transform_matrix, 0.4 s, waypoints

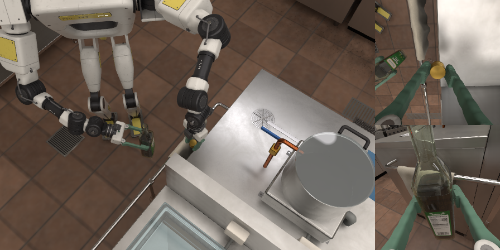R 552 193 842, 25 92 -31, 97 -26 1, 61. L 663 389 995, 1 -4 -100, 84 54 -2, 31. Camera 1295 249 2390, -46 8 -88, 13 99 2
right matrix: 0.072 0.966 0.247 0.552 0.303 -0.257 0.918 0.193 0.950 0.008 -0.311 0.842; gripper: 0.061
left matrix: -0.543 0.840 0.009 0.663 0.839 0.543 -0.043 0.389 -0.041 -0.016 -0.999 0.995; gripper: 0.031

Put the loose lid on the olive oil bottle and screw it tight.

right matrix: 0.071 0.966 0.248 0.552 0.301 -0.257 0.918 0.193 0.951 0.009 -0.309 0.845; gripper: 0.052
left matrix: -0.850 0.527 0.002 0.627 0.527 0.850 -0.015 0.290 -0.010 -0.011 -1.000 1.017; gripper: 0.000
